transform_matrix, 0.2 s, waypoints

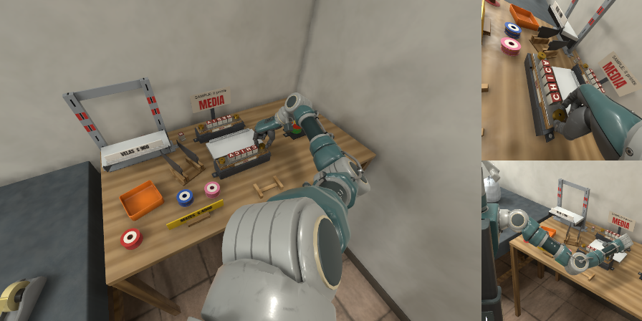R 186 -703 877, 1 2 -100, 100 6 1, 9, tips 15 30 124, 15 65 125, 6 43 70, -10 40 62, -21 40 56. Base. Head -72 47. Camera 75 -83 1445, 22 -65 -73, -95 -32 0
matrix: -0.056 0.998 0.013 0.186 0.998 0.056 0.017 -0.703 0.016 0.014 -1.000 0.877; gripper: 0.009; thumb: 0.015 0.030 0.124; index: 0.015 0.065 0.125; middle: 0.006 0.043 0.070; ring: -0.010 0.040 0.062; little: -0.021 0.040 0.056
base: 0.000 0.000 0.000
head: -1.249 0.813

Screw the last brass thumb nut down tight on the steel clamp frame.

matrix: 0.013 1.000 0.015 0.187 1.000 -0.014 0.017 -0.703 0.017 0.014 -1.000 0.877; gripper: 0.000; thumb: 0.016 0.042 0.120; index: 0.017 0.052 0.121; middle: 0.006 0.043 0.067; ring: -0.010 0.040 0.059; little: -0.021 0.040 0.054
head: -1.247 0.813
